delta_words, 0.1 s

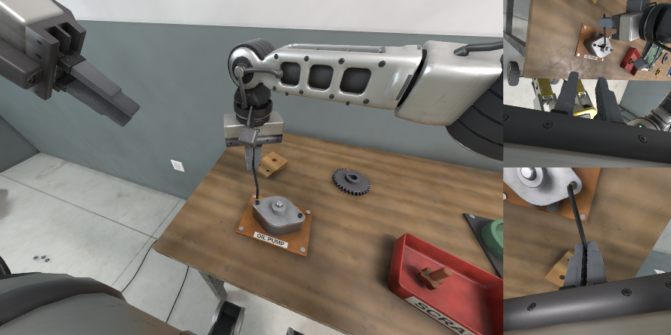R 2 281 301, 0 100 0, -99 0 -14, 4. L -189 120 243, 62 78 0, 76 -61 -23, 25. Base. Head 19 44. Camera 1209, 0 70 72, 100 0 0

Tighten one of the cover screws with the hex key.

R down 8 tipaway 0 close 4 L right 0
